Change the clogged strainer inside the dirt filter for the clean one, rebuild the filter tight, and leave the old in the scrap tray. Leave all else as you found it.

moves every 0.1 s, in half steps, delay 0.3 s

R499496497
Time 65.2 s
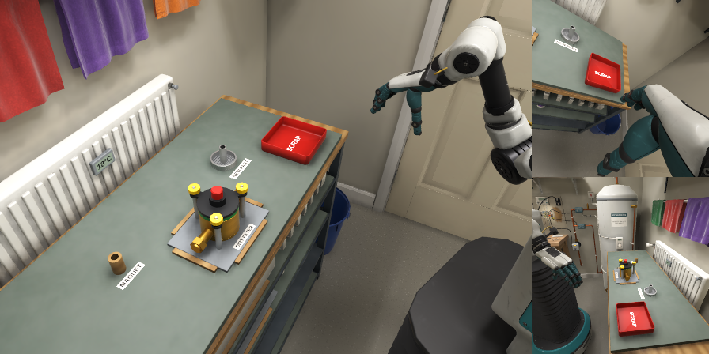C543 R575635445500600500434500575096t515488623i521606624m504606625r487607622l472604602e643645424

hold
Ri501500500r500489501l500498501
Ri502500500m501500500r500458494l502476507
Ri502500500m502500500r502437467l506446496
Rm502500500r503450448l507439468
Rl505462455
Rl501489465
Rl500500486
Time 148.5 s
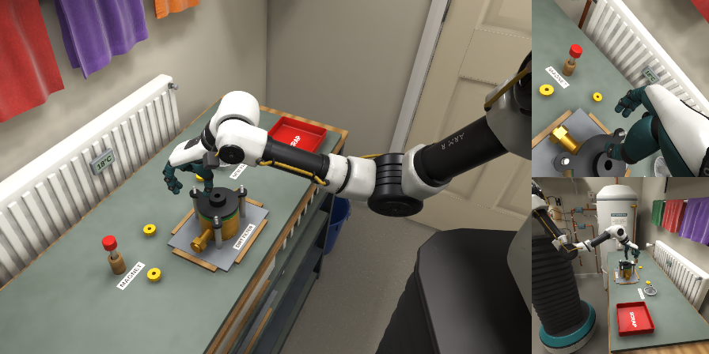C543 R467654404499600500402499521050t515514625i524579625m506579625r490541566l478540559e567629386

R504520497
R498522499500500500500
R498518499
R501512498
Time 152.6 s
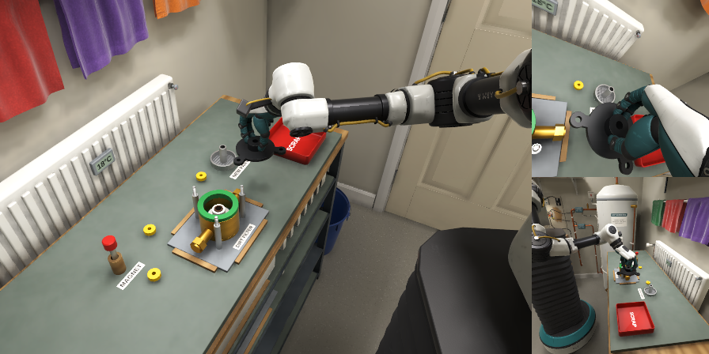C543 R497652444500600500450500587028t515526624i524569625m507569625r490542556l478542551e591605417

R500588500
R498578495501500498500
R498558495
R500542496500500500500
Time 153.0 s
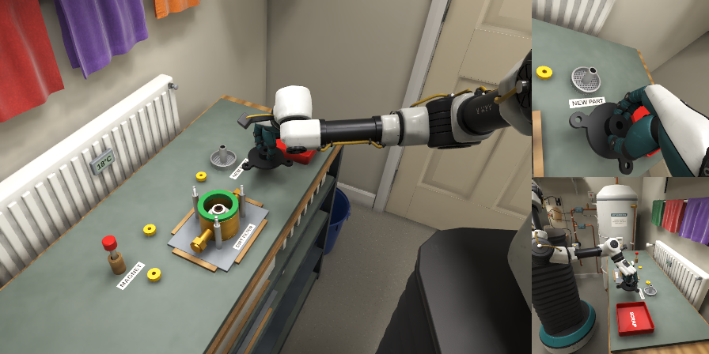C543 R501670451500600500462500593028t515526624i524569625m507569625r490542556l478542551e589617407

R499524497t504526491m499489496r500501499
R499512497
R499504497
hold
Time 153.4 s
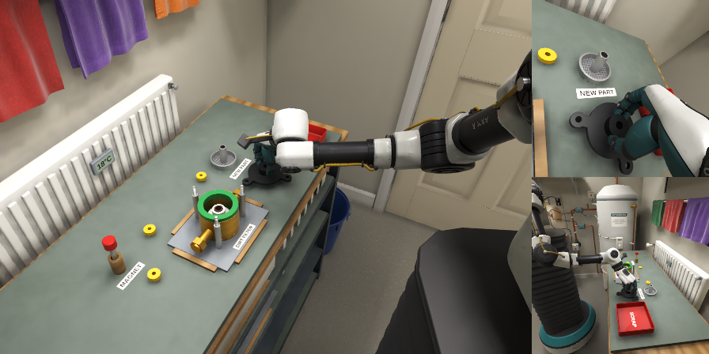C543 R501680450500600500462500593028t515526624i524570625m506569625r490543556l478542551e587622401

hold
Rt502518495i498490498m500492498
Rt500505499i499497499m500498499
R499490497t500499500i500501500m500501500
R499482497t500497500i500503500m500503500
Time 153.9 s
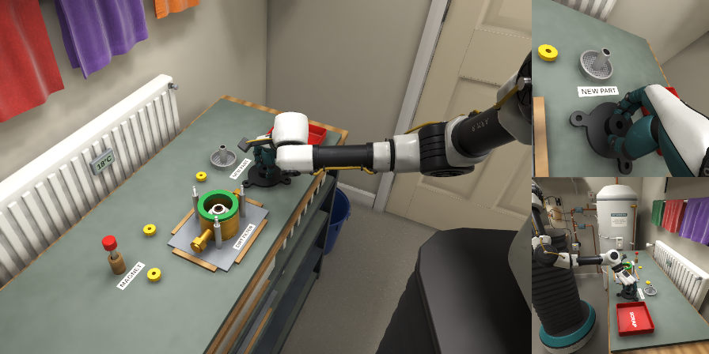C543 R501681450500600500462500593029t516526624i524570625m506569625r490543556l478542551e587622400

R499466497t500494500i500505500m500505500r500500501
R498452495t500481500i500517500m500518500r500499502l500499501
R489434478500498500500t500471500i500527500m500528500r500498506l501498505
R475420454500496500500t500470499i500528499m500529501r500499504l500499504
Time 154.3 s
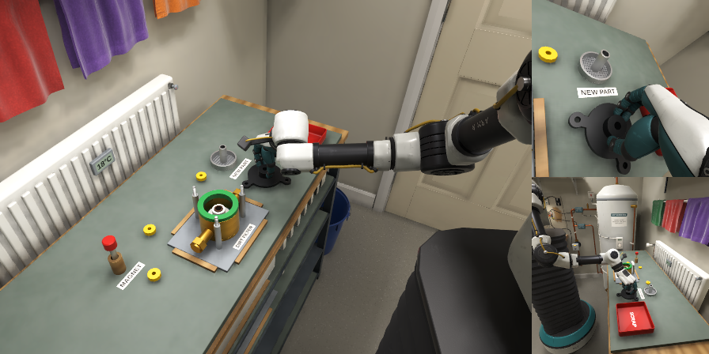C543 R500677450500600500462500593039t515521624i524575625m506574625r490543556l478542551e587621402

R454406422500496500500m501518500r500497504l500499503
R438402397500494500500r500498504l501498503
R430420383500494500500l501499503
R429450381500494500500
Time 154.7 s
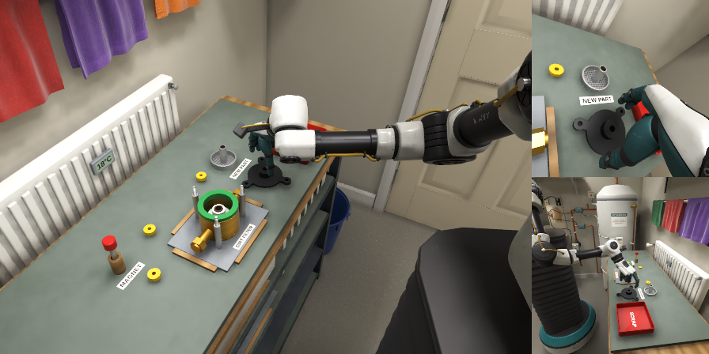C543 R495661440500600500460500592096t515488623i524605624m506605626r490540562l478540556e586620404

R430484379498494499500r500501501l500500501
R431506384499494497500r500501501l500500501
R445522405501494498500r500501501l500500501
R462530433r500500501
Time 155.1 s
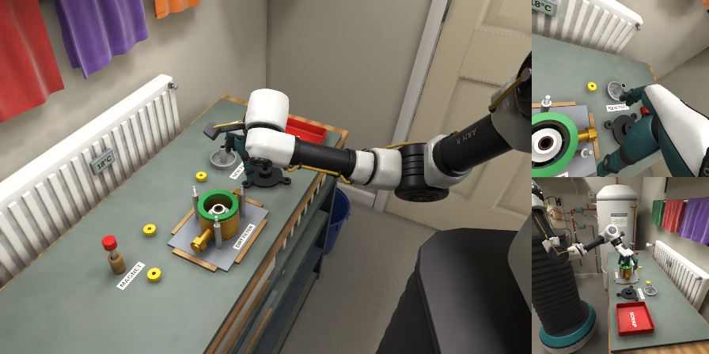C543 R483653419499600500457500590096t515487623i524606624m507606625r490539565l479539558e569631383

R483532465r500500501
R494530485499500502500
R502518497
hold
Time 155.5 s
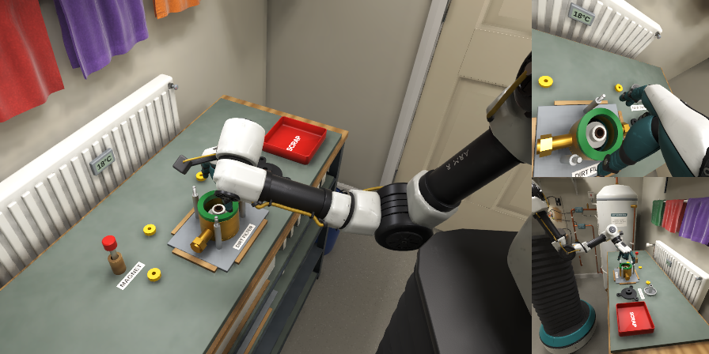C543 R474658405501600501455500589096t515487623i524606624m507606625r490540566l478539559e560634366

hold
hold
hold
hold
R501504498
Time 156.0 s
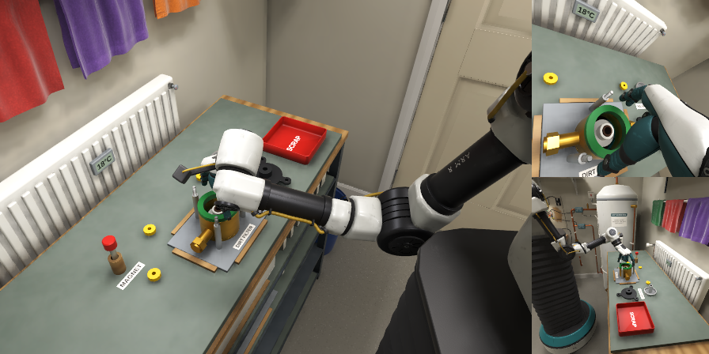C543 R474661405500600500455500589096t515487623i524606624m507606625r490540566l478539559e561635365

R501512498500498500500
R501520498
R501522498500500500500
R501518498
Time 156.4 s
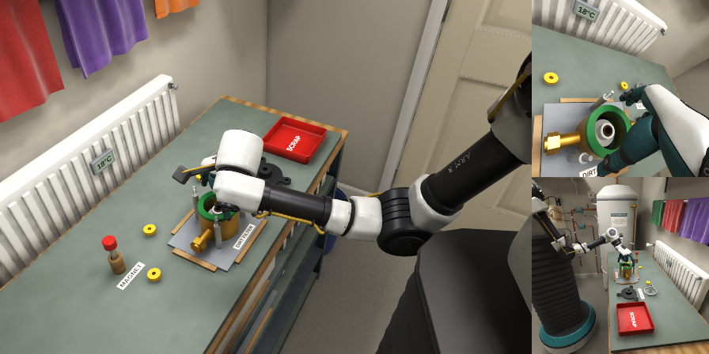C543 R474663405500600500454500589096t515487623i524606624m507606625r490540566l478539559e562635365

R501510498
hold
hold
hold
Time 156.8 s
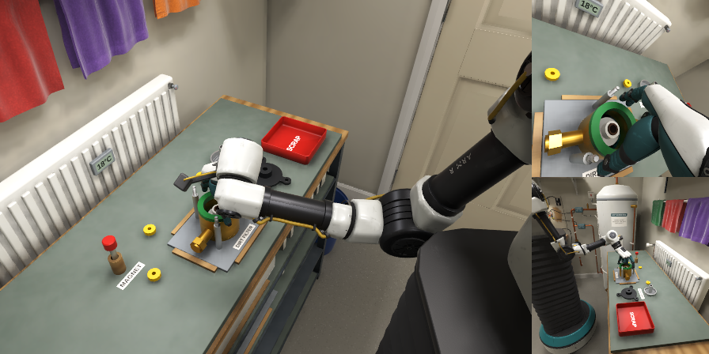C543 R474666405500600500454500589096t515487623i524606624m507606625r490540566l478539559e562635365

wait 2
Rt500510502i499492501m500494500
Rm500488500
Ri500493501
Rm500495500
Rt500503501m499500500
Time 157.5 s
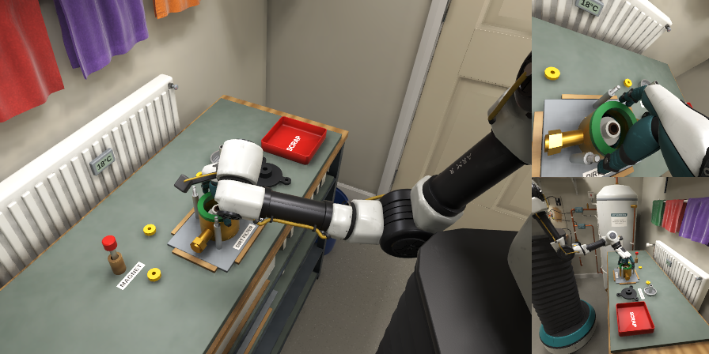C543 R474667405500600500454500589090t516495625i523599625m507600625r490540566l478539559e562635365

Rt500510502i499496501m500498500r500501498l501501499
Rt500516502i499493501m500495500r500500497l501501497
Rm500493500r500500497
Ri500492501r500500497l501500497
R501490498r500500497
R501482498r500500497l500500498
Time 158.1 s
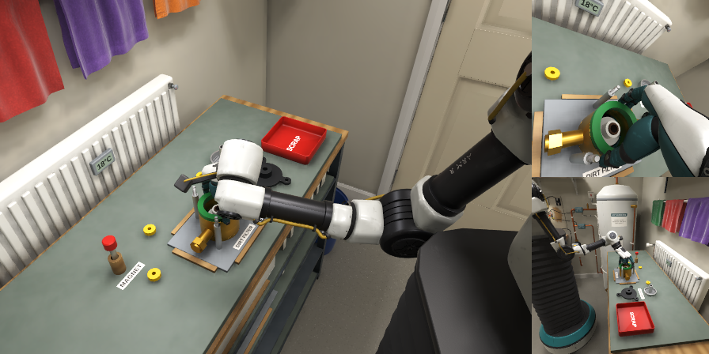C543 R474666405500600500454500589085t515498625i524597626m506597625r490540564l479540557e562635365

R501468498i499493501r500500497l500500498
R501458498
R501450498r500501497l500501498
R500446496500498500500
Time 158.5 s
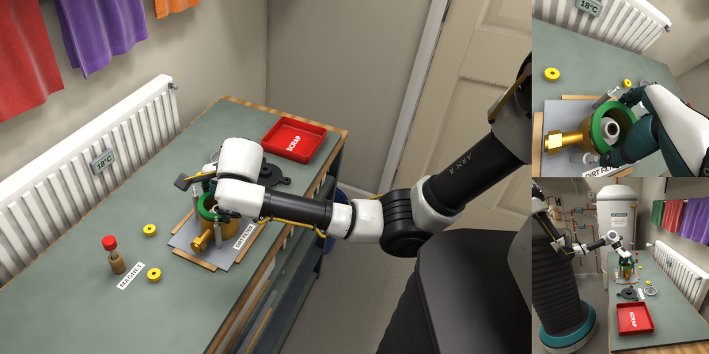C543 R474665405500600500454500589084t515497625i524597626m506597625r490540560l479540554e562635365

R498446483500484500500
R493452467500464500500r499501499l500501499
R487460445500436500500
R483468427500416500500
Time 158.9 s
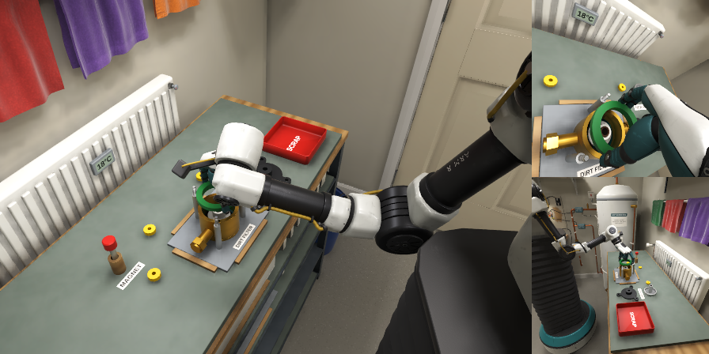C543 R474655404500600500453500588084t515497625i524597626m506597625r490541557l479541552e560634366

R480476416500404500500r500501499
R479486413500400500500
R479500415499398502500
R479512415497400501500
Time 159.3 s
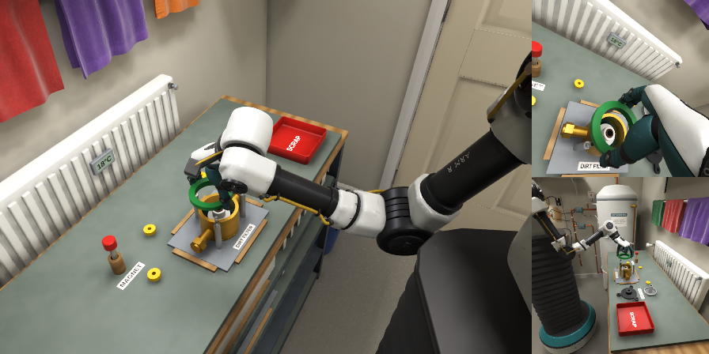C543 R471649393500600500419500559084t515497625i524597626m506597625r490542557l478541551e562635365

R479528415498400499500
R479542415498402499500
R479564415497400501500
R479582418497404501500
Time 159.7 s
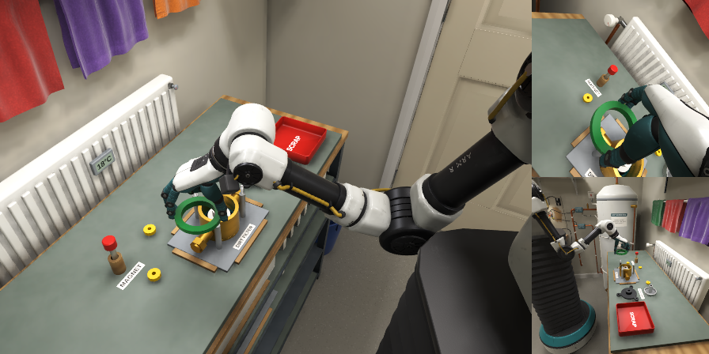C543 R467650377500600500400500494084t515497625i524597626m506597625r490542556l478541551e561634366

R485592432497422501500
R490594449499444502500
R497586473499470502500
R500570488500488500500
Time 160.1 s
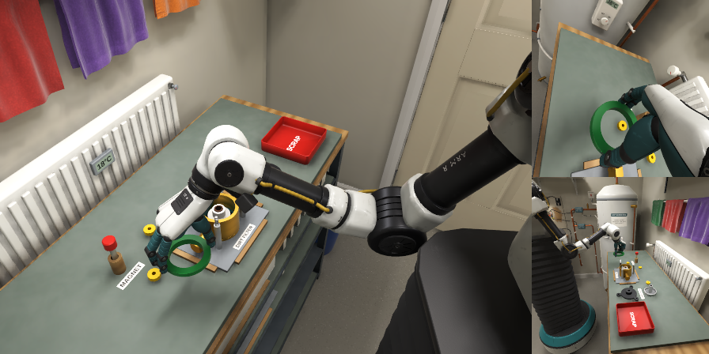C543 R463666359500600500428500430084t515497625i524597626m506597625r490542556l478541551e554632362

R504550497
R503532499
R503520499
R501510498
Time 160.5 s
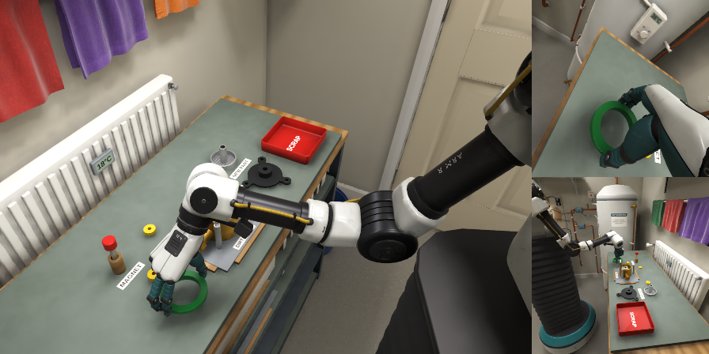C543 R462681356501600500439500421084t515497625i524597626m506597625r490542556l478541551e551632359

hold
R501498498
hold
hold
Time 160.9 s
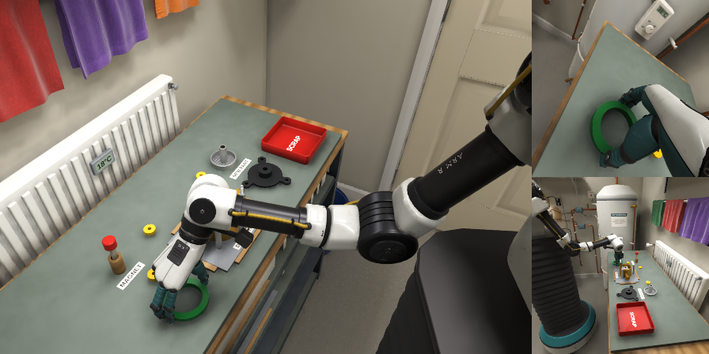C543 R462684356500600500439500421084t515497625i524597626m506597625r490542556l478541551e551632359

Rt500506501i499496501m501497500
Rt500499500i500499500m500500501
R501494498t500498500i500502500m500502500
R501490498t500497500i500504500m500504500
R501482498t500496499i500505499m500507499r500499502l500499502
R503474499t500496499i500504500m500505500r500497503l500499504
R503470499m500503500r500499506l500499503
R501472498r500499504l501499505
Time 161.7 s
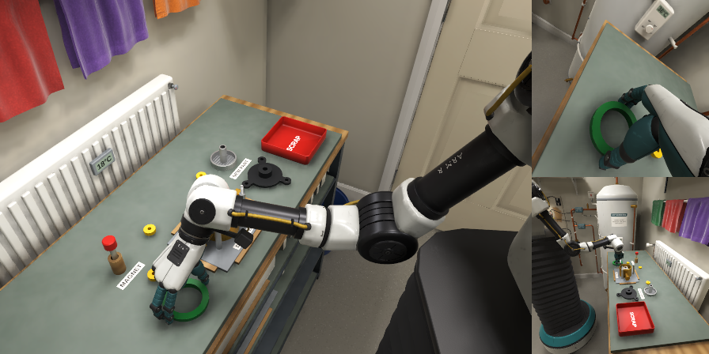C543 R462683356500600500439500421092t515494625i524601625m506600625r490542556l478541551e551632359

R501480498t500499500r500500503l501499504
Rr500500502l501499504
Rr500500502l500500502
Rr500500502l500500501
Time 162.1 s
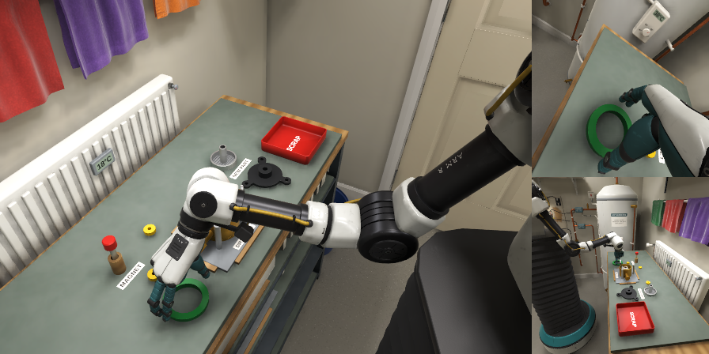C543 R462678356500600500439500421096t515490624i524604625m506604625r490540562l479539557e551632360

Rr500500502
Rm500499500
Rt500499500i497501500m499485499
Ri494501500m498460487
Rt500499499i493501499m499446464
Ri494500499m501459453
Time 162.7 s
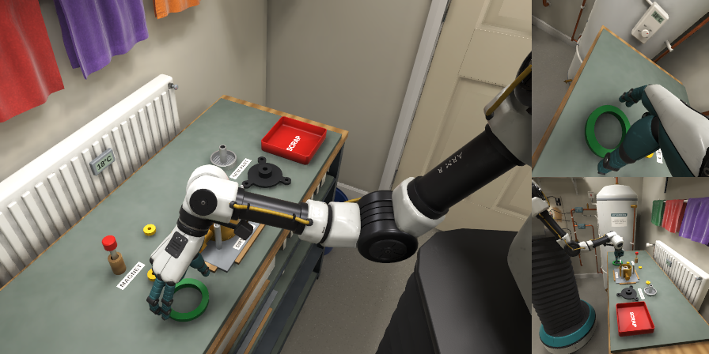C543 R462678356500600500439500421096t515490624i524604625m506603625r490540565l478539559e551632360

Rt500499500i497502499m501481465
Rt500499500
Rm501499495
hold
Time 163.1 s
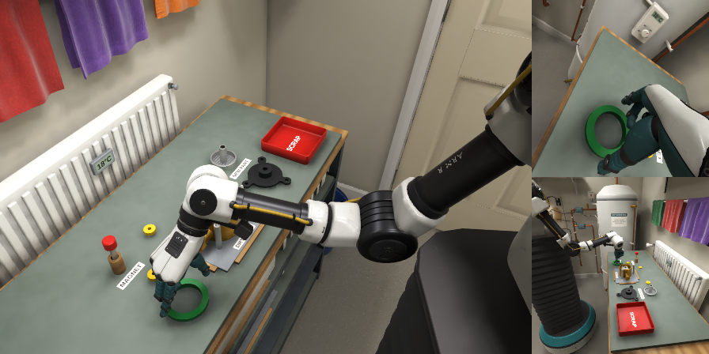C543 R462678356500600500439500421070t515489623i516602625m505546584r490540565l478539559e551632360

R502494497t500512501i500488501m500500499
R502486497t500514501
R501474498t500513501i500487500
R501460498i500488500
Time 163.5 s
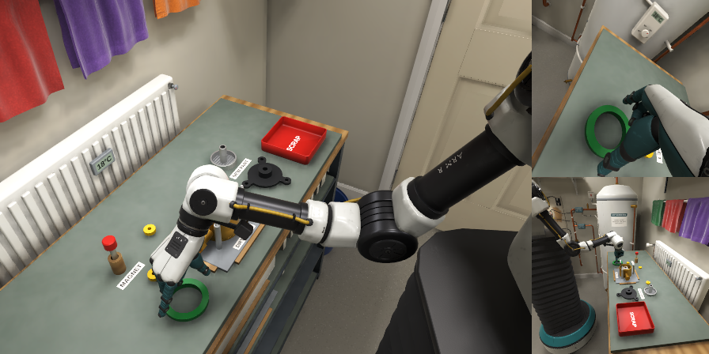C543 R462678356500600500439500421071t515488623i515605624m507544574r490540565l478539559e551632360

R501444498i500487500
R501428498i500487500
R506418510t500502498i500488500
R510416531500498500500t500509499i500495500
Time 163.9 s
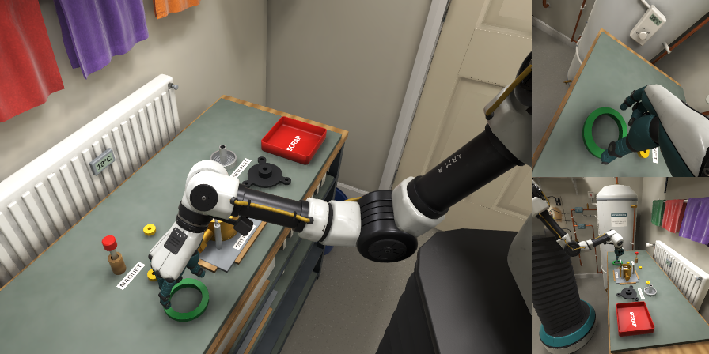C543 R462673356500600500439500421045t516504627i515586625m506544574r490540565l478539559e551632360

R518428563500496500500t500511500i500496500
R526446594500494500500t500512500i500497500
R532466616500494500500t500511500
R535484622500494500500t500502500i500496500
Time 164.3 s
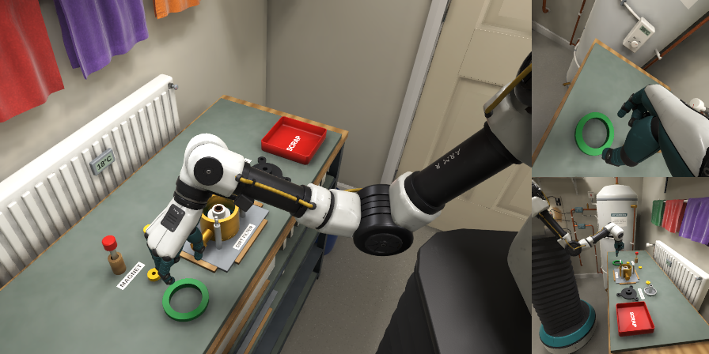C543 R463657360500600500439500421034t515509624i515574625m506543574r490540565l478539559e550629368

R535500622498494499500t500502500i500499500
R535512622500494500500t500502500i500497500
R529520608500494500500t500509499i500492499m500500498r500500499l501500499
R523526582t500502500i500499500m501500500r500500501l501500500
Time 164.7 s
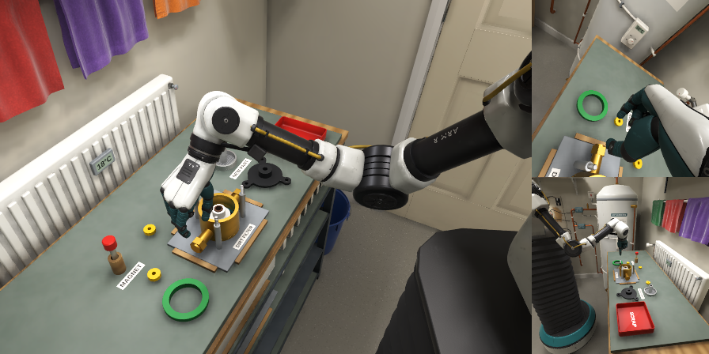C543 R469652383500600500443500418023t515519624i516570625m506543574r490540565l478539559e556622391

R516530550500498500500t499501500i499503500m500500501r500500501
R507530520m500500501l500500501
R503528502
R502524497
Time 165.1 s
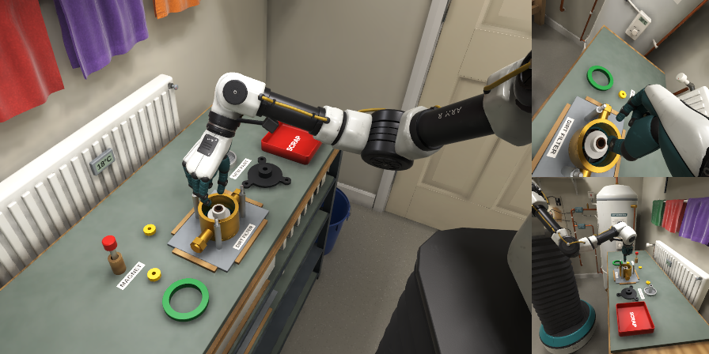C543 R474657403500600500445500416016t515524624i516566625m507543573r490540566l479539559e560616401

R501516498i500501500
R501508498
hold
hold
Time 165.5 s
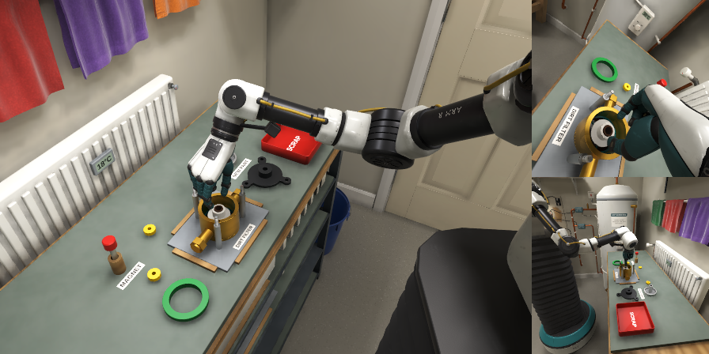C543 R474663405500600500445500416018t515523624i515570625m506543574r490540566l479539560e559617400

hold
R502500497500498500500
R502506497
R502516497
R501522498
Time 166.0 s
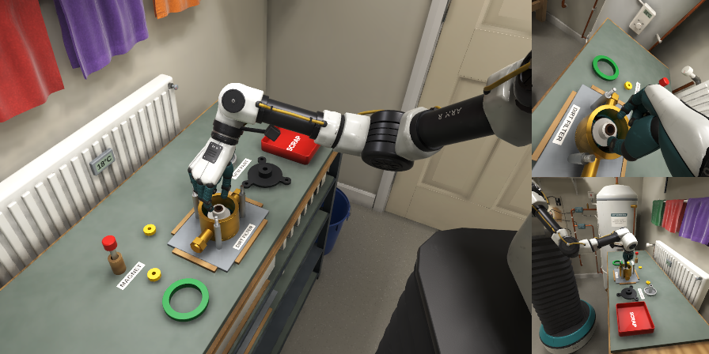C543 R474664405500600500446500416019t515523624i515571625m506543574r490540566l479539560e559617399

R501520498
R501516498
R501508498
R501504498
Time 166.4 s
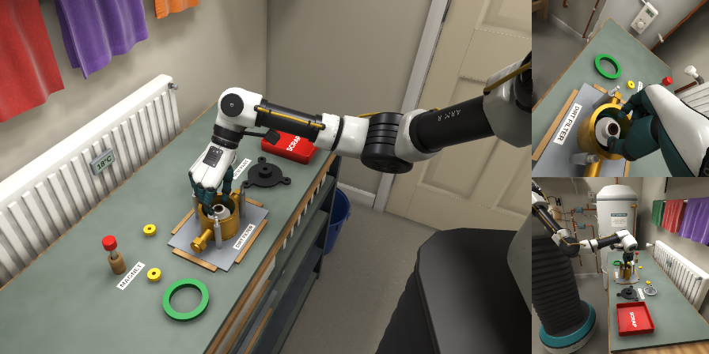C543 R474668404500600500446500416019t515523624i515571625m506543574r490540566l479539560e558618398

hold
hold
hold
Rt500505500i500495500
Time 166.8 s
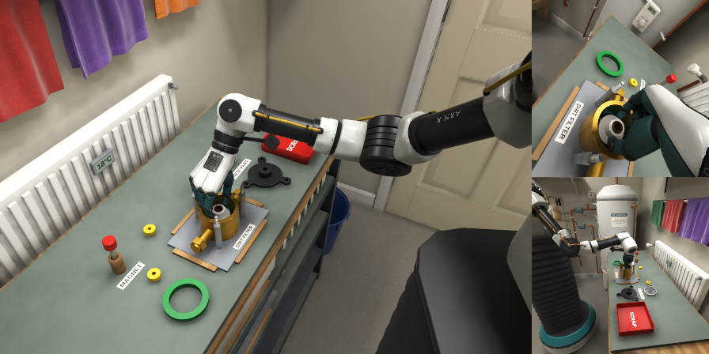C543 R474670405500600500446500416019t515523624i515571625m506543574r490540566l479539560e558618397

hold
Ri500495500
Ri500498499
Rt501507498i501492498m500500498r500500498l500500498
Rt502513497i502488497m500500497r500500497
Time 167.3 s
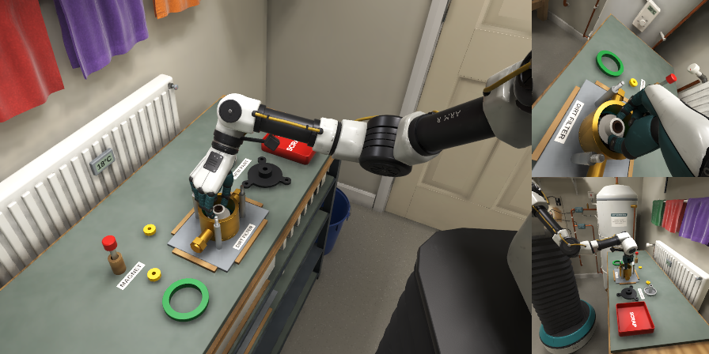C543 R474670405500600500446500416015t515526625i515568626m506543574r490540566l479539560e558618397

R502494497t502514496i502487496m500500497r500500497l501500497
R502486497t502514496i502486496m500500497r500500497
R504474497t501514496m500500497r500500497l501501497
R503462499m500500497r500500497
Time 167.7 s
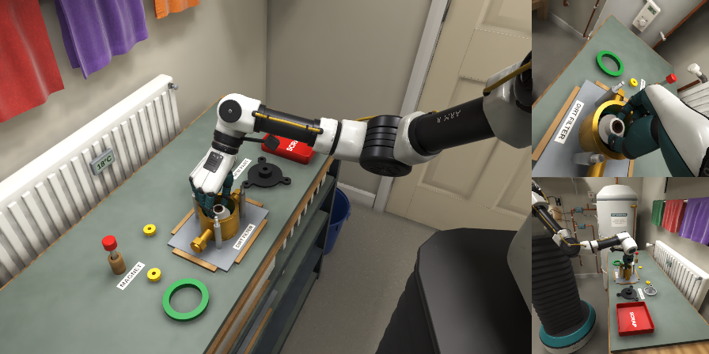C543 R474670404500600500446500416013t515527624i516566625m506543571r490540564l479539558e558618397

R503450499m500500497r500500497l500500498
R501442498m500500497r500500497l500500498
R495438504500510500500
R485438515500526500500m500500497r500501498l500501498
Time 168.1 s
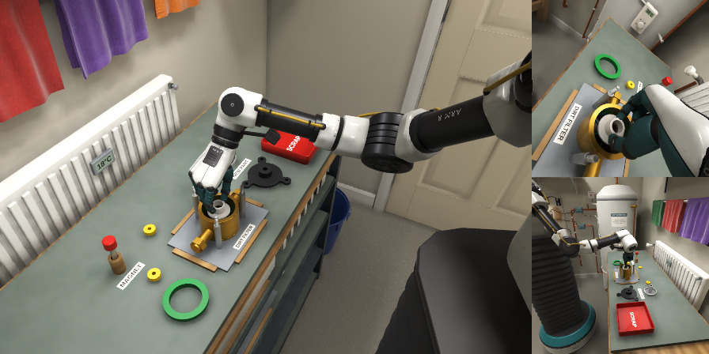C543 R474662405500600500446500416013t515527624i516566625m506543567r490540560l479540554e559617399

R469446531500550500500
R451454548500574500500
R438466559500590500500t502514497m500501499r499501499l500501499
R433480563502596501500
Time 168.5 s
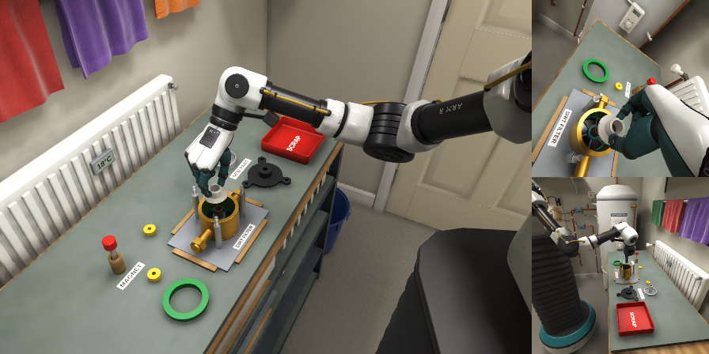C543 R470652409500600500428500431013t515527624i516566625m507544564r490541557l479541552e560614403

R435500564502598501500
R435516564502600501500t502514496m500501499r500502499
R442540555502588501500
R454566541502568501500
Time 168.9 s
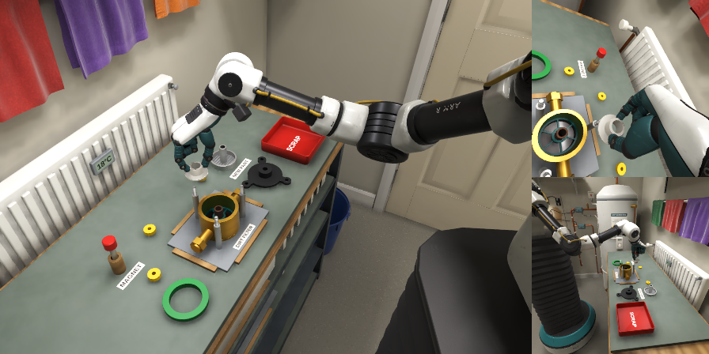C543 R457649422500600499401500489013t515527624i516566625m506544563r490541557l478542551e555615400

R472588526503542499500
R490598510503520499500
R502594501
R505580496
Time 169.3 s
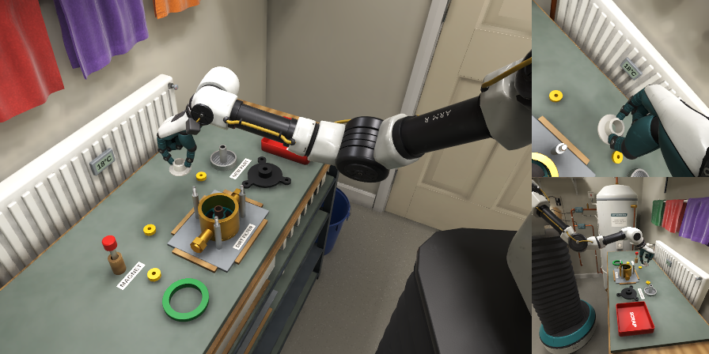C543 R449661430500600499404500528013t515527624i516566625m506545562r490543556l478542551e544616389

R504560497
R503542495
R502526497502500501500
R502514497
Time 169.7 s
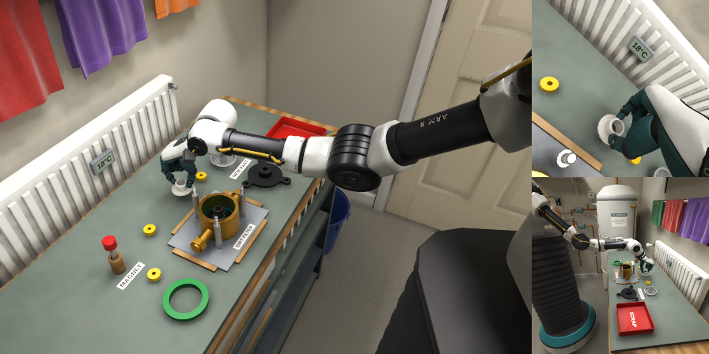C543 R448677430500600499405501530013t515527624i516566625m506545562r490543556l478542551e540616385

R501506498
R504500497
hold
hold
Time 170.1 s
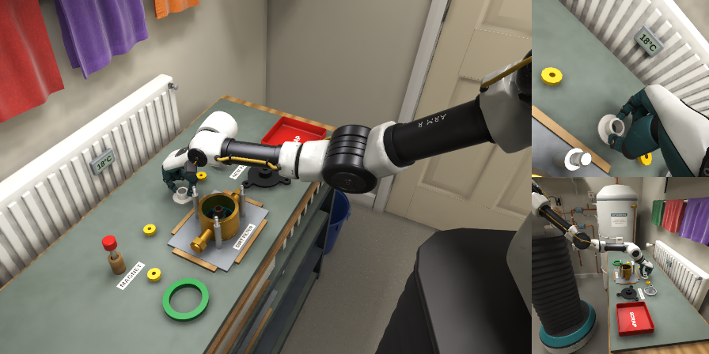C543 R448682430500600500405500530013t515527624i516566625m506545562r490543556l478542551e539616384

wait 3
Rt501507499i500493499
R501496498t500500501i500499500
R501490498t500498500i500502500
R502482497t500498500i500503500
